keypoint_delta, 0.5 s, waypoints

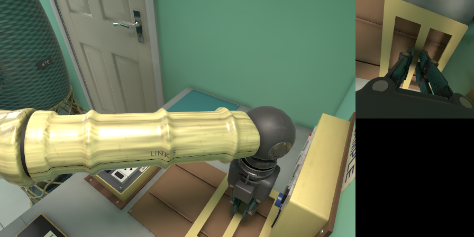R 133 475 252, 0 100 0, 80 0 -60, 16. Camera 1321, -2 64 77, 100 4 0

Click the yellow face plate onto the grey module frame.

R436469547512499491487500510
